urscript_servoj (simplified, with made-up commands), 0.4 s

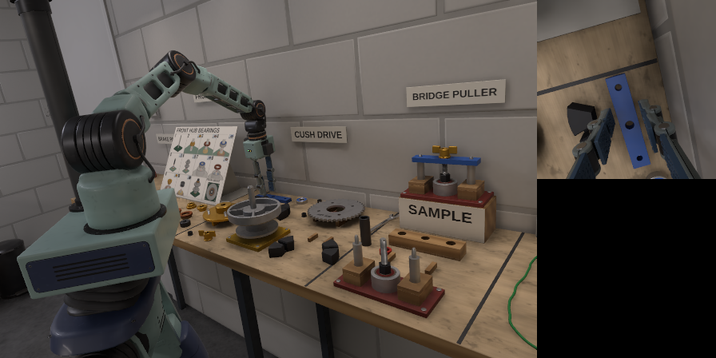R joints -76 68 -30 58 32 58 98, 345 588 45, 3 4 -100, 77 63 5, 37. Torso joints 434. Base. Camera 255 -687 436, 8 96 -27, 98 -12 -14
servoj([-1.3272, 1.1826, -0.5238, 1.0190, 0.5603, 1.0122, 1.7050])
rq_move(187)
set_torso([0.434])
set_base([0.000, 0.000, 0.0000])

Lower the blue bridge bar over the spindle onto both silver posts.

servoj([-1.3114, 1.2190, -0.5062, 1.0016, 0.5632, 0.9986, 1.6862])
set_base([0.000, 0.000, 0.0001])
